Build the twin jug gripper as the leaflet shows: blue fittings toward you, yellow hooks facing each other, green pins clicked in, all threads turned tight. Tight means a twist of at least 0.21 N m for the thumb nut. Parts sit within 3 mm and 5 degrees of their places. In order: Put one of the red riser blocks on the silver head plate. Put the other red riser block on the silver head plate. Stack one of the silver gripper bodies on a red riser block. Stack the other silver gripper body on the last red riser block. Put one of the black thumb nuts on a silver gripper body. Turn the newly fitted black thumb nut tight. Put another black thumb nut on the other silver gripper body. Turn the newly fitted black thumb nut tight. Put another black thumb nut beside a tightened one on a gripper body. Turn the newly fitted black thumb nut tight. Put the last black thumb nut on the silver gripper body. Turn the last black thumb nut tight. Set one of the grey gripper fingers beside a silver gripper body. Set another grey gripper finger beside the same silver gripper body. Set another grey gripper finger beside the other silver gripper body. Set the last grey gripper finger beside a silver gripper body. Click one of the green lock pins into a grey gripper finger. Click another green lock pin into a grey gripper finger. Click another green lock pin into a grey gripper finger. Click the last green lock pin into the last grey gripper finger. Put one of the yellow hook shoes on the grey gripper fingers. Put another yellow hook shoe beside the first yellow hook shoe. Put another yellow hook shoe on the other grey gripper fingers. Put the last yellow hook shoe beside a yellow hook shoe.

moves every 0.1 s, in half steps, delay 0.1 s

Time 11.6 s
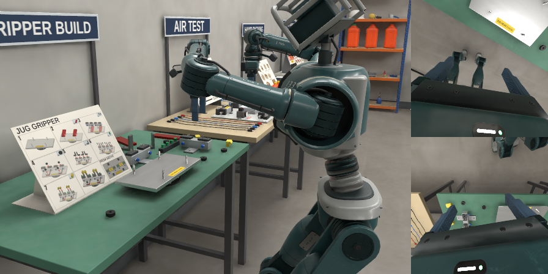C516 R551567657499600501481500402110e623530671 L500573577500600499519501598110e501531503

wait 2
L496500503502500501500
L492500507505502503500
L487502512509502504500
L483502516512504508500
L476500521515506510500e499496488
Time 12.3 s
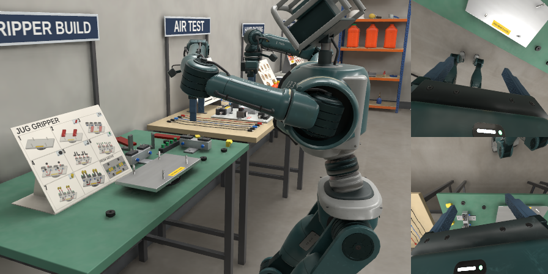C516 R551567657499600500481500402110e623530671 L499573579498600504521497598110e501532503

L470498525519506512500e499496484
L463496529524508514500e497498483
L462494532527510518500e497500483
L456488534527512522500e498500481
L453482537528514525500e498500481
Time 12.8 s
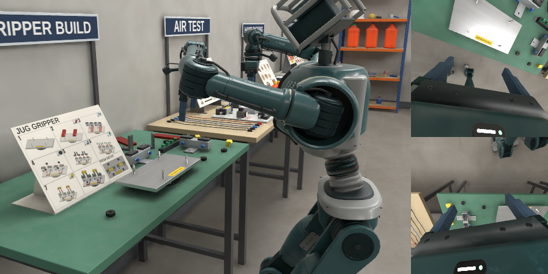C516 R551567657499600501481500402110e623530671 L490573586486596525530480593110e500531499

L449476539531516527500e497500479
L447468538534518530500e497500474
L448460537534522535500e497502474
L451452536533524541500e498502472
L455444536534526544500e499502470
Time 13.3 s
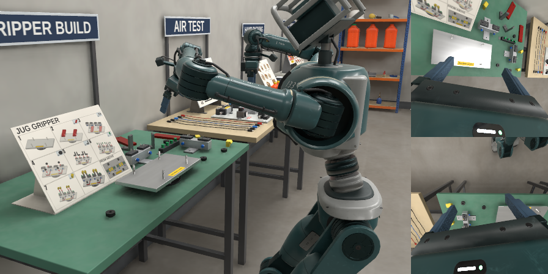C516 R551567657499600500481500402110e623530671 L478566596470580552550467580110e500531493

L462436532534528548500e499504466
L471430526534532553500e499502466
L481426520533534555500e500502464
L494422513531534558500e501504467
L508420506529536562500e503504463
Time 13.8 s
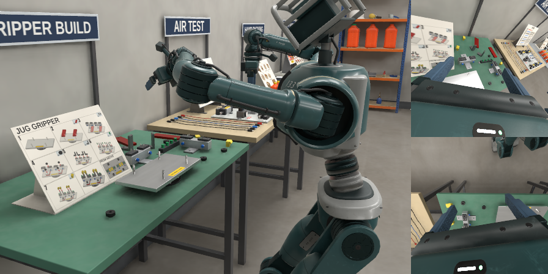C516 R551567657499600500481500402110e623530671 L468546604462539584585479549110e500532485

L525422499528538565500e504504462
L538426490526540569500
L551434479523542574500
L560442465521540584500
L571452453517540596500
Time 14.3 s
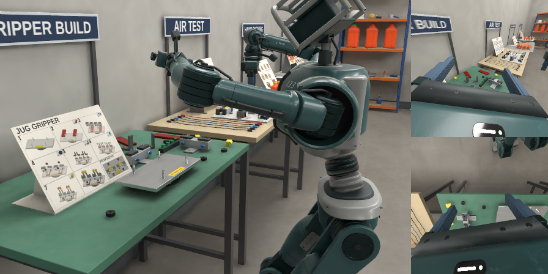C516 R551567657499600500481500402110e623530671 L478527601485498599594532515110e501532475

L575470439513538607500
L576490424510538623500
L572514411506536635500e530478439
L561536401502534640500e538470438
L543552396499534636500e539476439
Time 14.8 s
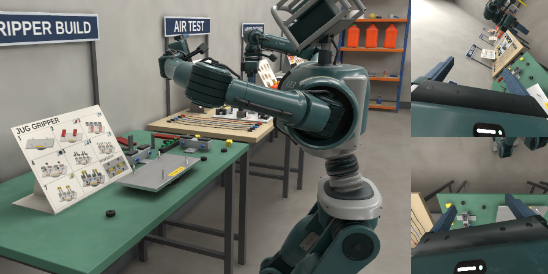C516 R551567657499600500481500402110e623530671 L495523584524493597528596500110e506529460

L524564394495534630500e540482442
L508572390492536623500e544482444
L497576385487540614500e543486450
L487574379481542605500e541490454
L477572377478542594500e542494456
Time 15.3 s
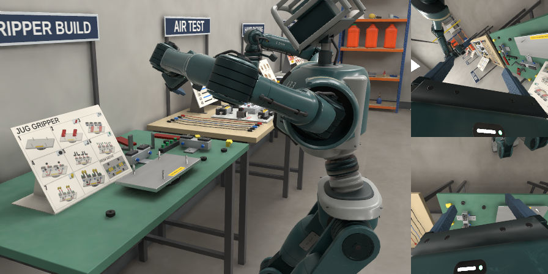C516 R551567657499600500481500402110e623530671 L501540555539538584423563508110e517525444

L471568374473544585500e541498458
L471562371470544574500e539502462
L469552370468544564500e538502465
L471544371466542555500e537506467
L472536377466540546500e535508471
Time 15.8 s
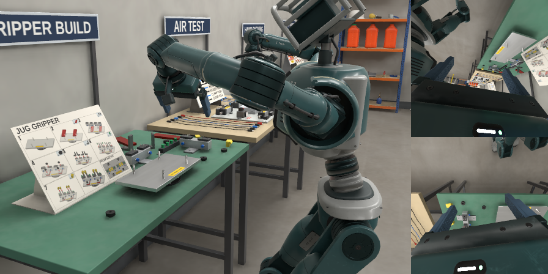C516 R551567657499600500481500402110e623530671 L494558521524579557407500538110e528525433

L477530381466536537500e531510473
L480524389467532530500e530510477
L484518398468530524500e526510479
L488514407470526519500e522512482
L492508418472522515500e521510484
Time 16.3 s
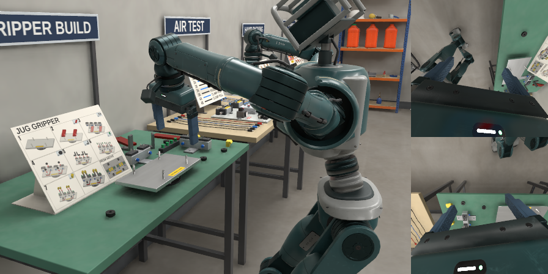C516 R551567657499600500481500402110e623530671 L488565490508596526428488568110e537528426

L496506428477520511500e517508488
L497504438480516508500e514510489
L496502449484512505500e511508492
L499502462486510502500e507504495
L500502473490506502500e506502496
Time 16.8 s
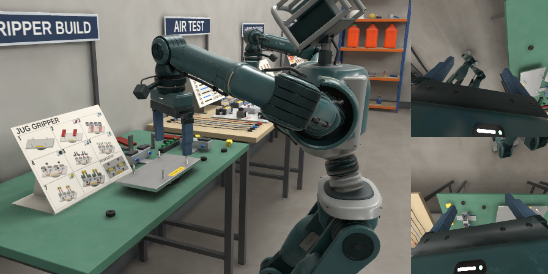C516 R551567657499600500481500402110e623530671 L486567472501600505441496581110e541531422

L500500482495504502500
L499500493497502501500
hold
hold
hold
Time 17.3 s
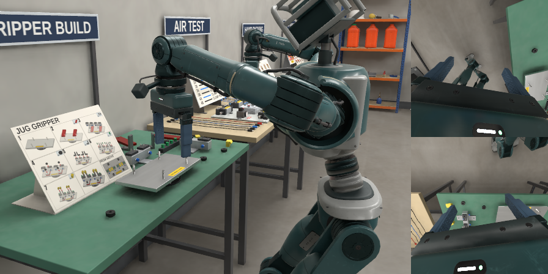C516 R551567657499600500481500402110e623530671 L486567468500600500444500583110e542532421

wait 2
R497502501497502501500
R496506500495504502500e500514504
R491510500492506503500e496524509
R489514499489506504500e490532511
R484516496487508503500e489534513
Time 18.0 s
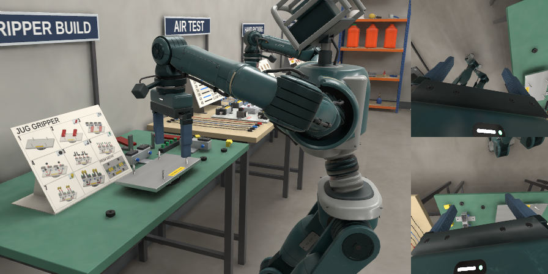C516 R550568657498600496478496403110e623533672 L486567468500600500444500583110e542532421

R478520496487510504500e482538513
R472522493485510504500e475540514
R466522487485508504500e470544516
R462522483484508501500e461544516
R455518478484506501500e452538516
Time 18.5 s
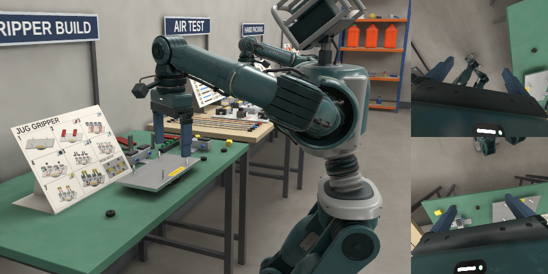C516 R544573655494599484471483406110e617543676 L486567468500600500444500583110e542532421

R451516473487504500500
R449512468492502498500e439528510
R447510467496502496500e434516507 Le502496501
R446506464497502496500e429504503
R443498462502502496500e426492501 Le502498501
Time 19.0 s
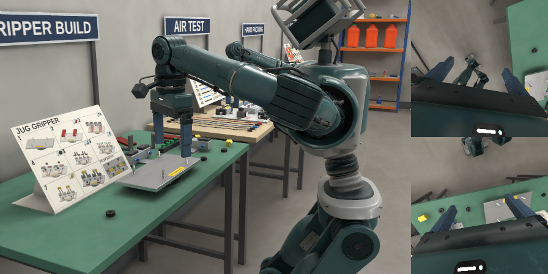C516 R531577648495597474467474409110e602552679 L486567468500600500444500583110e542531421

R448494465505500494500e428482495
R456490471510502494500e437474493 L501500498e498508499
R459490475513504496500e440468490
R463488479514504498500e448466487
R468486484514504498500e460458487
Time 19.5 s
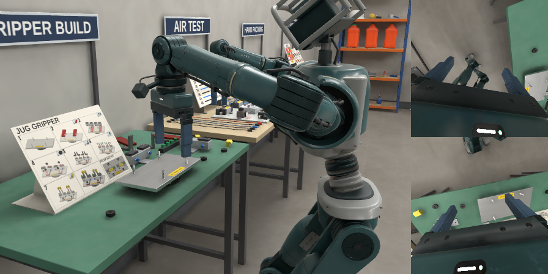C516 R517575639500598483464484408110e584547678 L486567468500600500444500583110e542532421

R474484489516504499500e467456486
R477482493516506499500e473460487
R481486497514506498500e475470487
R487488500512504499500e483474489
R491490500509504500500e490480493
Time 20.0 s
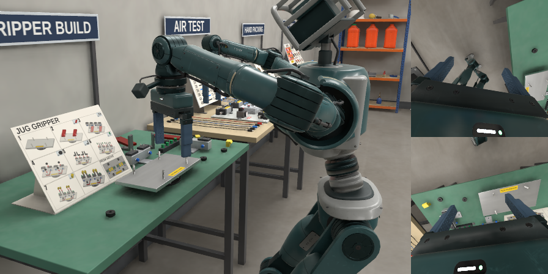C516 R511571636501600495460496409110e575536674 L486567468500600500444500583110e542532421

R494494499506502501500e496488496
hold
hold
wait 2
R500500500 B501499500
B504497501
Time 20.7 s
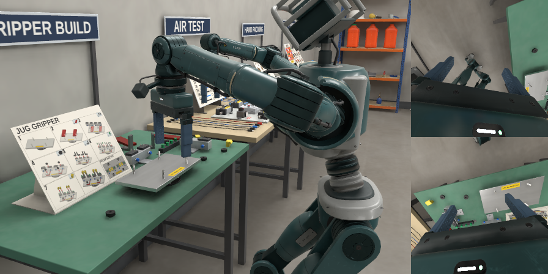C516 R510570637500600500458500409110e573533673 L486567468500600500444500583110e542532421

B509492503
B515486505
B521480506
B527476507
B531472509
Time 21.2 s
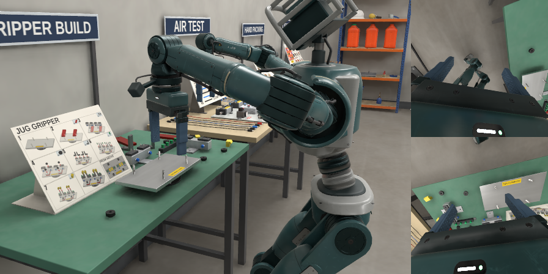C516 R504570642500600500459500409110e567533679 L483567473500600500443500582110e539532427

B535469510
B537466511
B539464511
B541464512
B541464512
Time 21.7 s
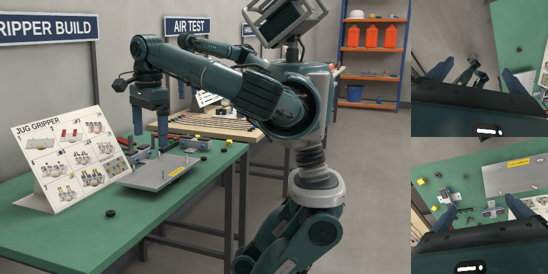C516 R487570656500600500463500407110e546533698 L472567487500600500441500580110e528532445

B540464511
B538465511
B536468510
L500500500 B532471509
B528475508
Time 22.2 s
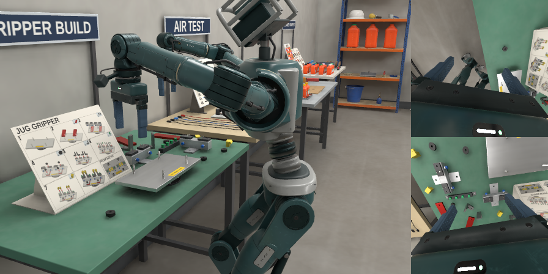C516 R463570676500600500467500406110e523533718 L455567506500600500437500578110e515532465

B523479507
B518484505
B512489504
B506494502
hold
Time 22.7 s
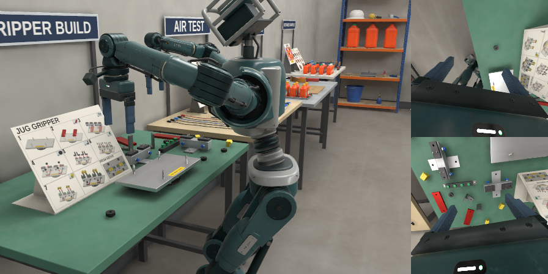C516 R450570685501600500469500405110e509533728 L446567515500600500435500576110e507532475

hold
hold
hold
hold
hold
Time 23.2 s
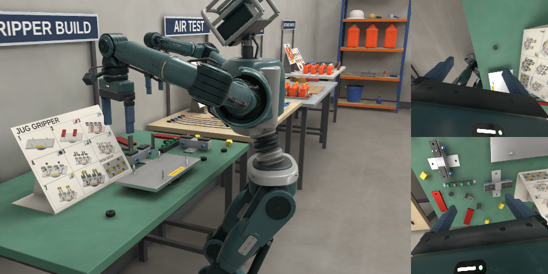C516 R450570685500600500469500405110e509533729 L447567515500600500435500576110e507532475

R500504509500510500460
R499508520500524500500
R498516535500542500500
R499522547500556500500
R499528555501566498500
R499530560501570498500
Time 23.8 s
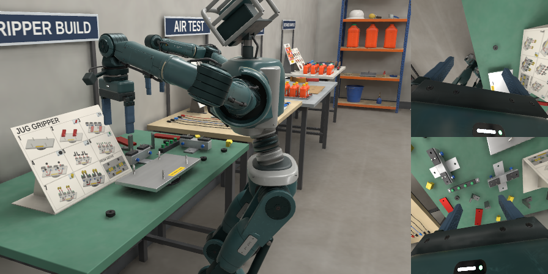C516 R450573692500600500444500417078e512536731 L446567515500600500435500576110e507532475

R499532560501572498500
R499534560500572500500
R499536560502572501500e524514510
R499536560503572499500e521510508
R497534559501572498500e517510506
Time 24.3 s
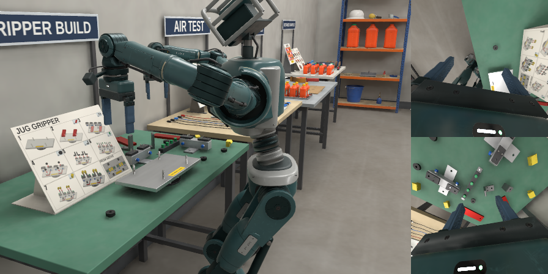C516 R450582708500600500405500470070e519541734 L446567515500600500435500576110e507532475

R497536559500572500500e517514506
R499538560502572501500e515512505
R499540560502570501500
R498540562500570500500
R499542560501572498500
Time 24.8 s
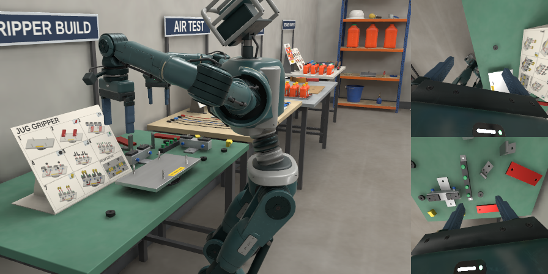C516 R449592724500600500406500535070e524544736 L447567515500600500435500576110e507532475

R497542559501572498500
R497544559500572500500
R499546560500572500500
R499550560503572499500
R496552561503572499500
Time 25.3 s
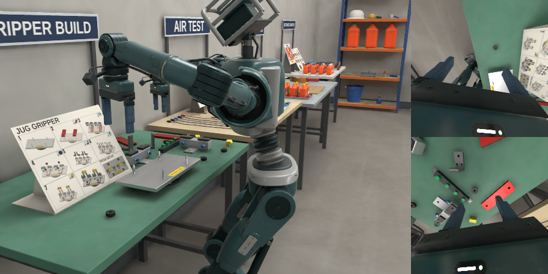C516 R449604741501600499448501586070e524547736 L446567515500600500435500576110e507532475

R496556561500572500500
R499560560500570500500
R500564558502568501500e474508494
R497566550502560501500
R497562541502550501500
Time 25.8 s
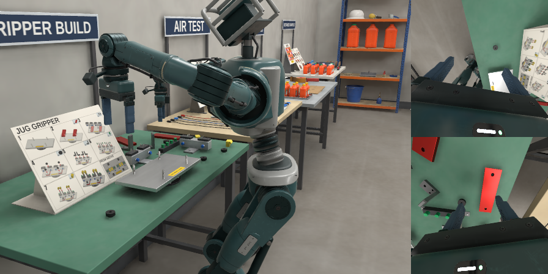C516 R449619757501600500512500599070e520550735 L447567515500600500435500576110e507532475

R499558529500534500500
R500548518500520500500
R501532507500510500500
R501520503
hold
